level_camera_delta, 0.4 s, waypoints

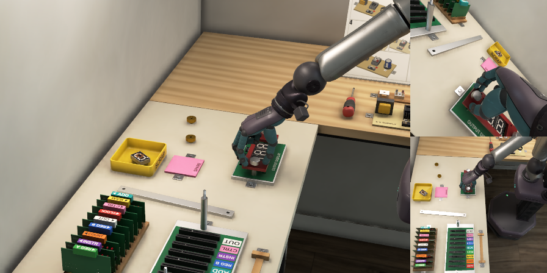R 136 844 1393, 0 100 0, -100 0 1, 33, tips 15 22 125, 24 71 126, 7 70 125, -10 41 66, -21 39 59. Base. Camera 898, 1 49 87, 100 -2 0

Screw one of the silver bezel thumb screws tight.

R500500500500500500493t500506500i500494500m500495500r500500500l500500499 B500500500
